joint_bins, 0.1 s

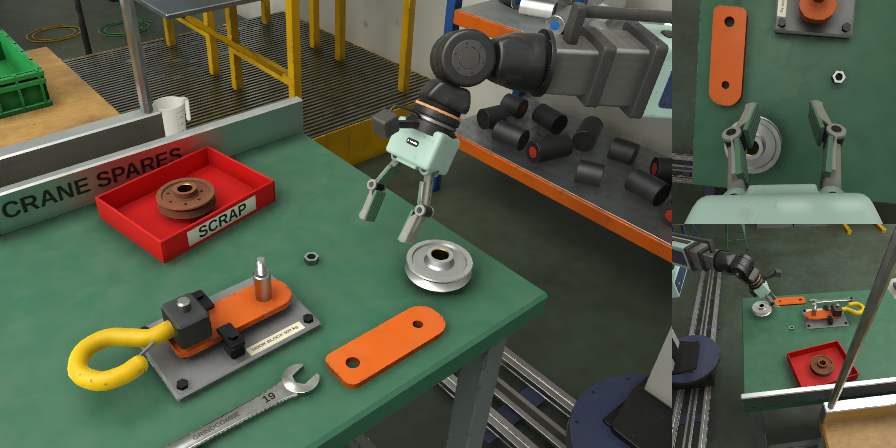R joints 35 94 37 37 22 -71 135, 603 -295 89, 52 6 -85, 12 -99 0, 57. Torso joints 603. Base. Camera 1075 203 581, -49 -64 -59, -79 61 0

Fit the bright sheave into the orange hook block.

129 128 128 128 131 123 118 150 128 128 128 128
